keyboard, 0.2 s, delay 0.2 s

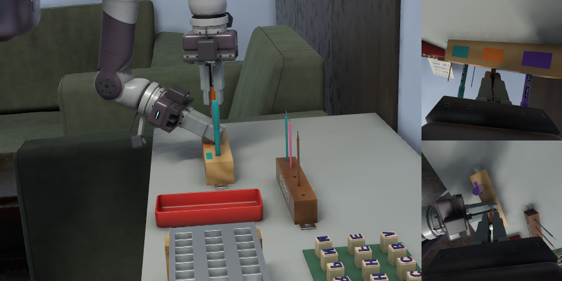R -14 329 1278, 0 100 0, 99 0 -16, 11. L -13 398 1277, 86 43 -26, 29 0 96, 9. Base. Camera 466, -2 31 95, 100 6 0

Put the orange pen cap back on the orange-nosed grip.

R> f2 e12 x11 L> x9
